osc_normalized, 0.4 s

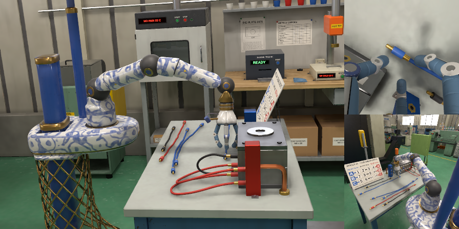R 633 -251 894, -3 -18 -98, 11 98 -18, 47, tips 0 -32 147, 28 16 146, -27 15 147. Base. Camera 492 -2077 1525, -4 97 -26, 100 3 -6

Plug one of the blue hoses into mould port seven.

[-0.038, -0.037, -0.146, 0.000, 0.000, 0.000, 0.33, 0.000, 0.000, 0.000, 0.000, 0.000, 0.000, 0.000, 0.000, 0.000, 0.000, 0.000, 0.000]
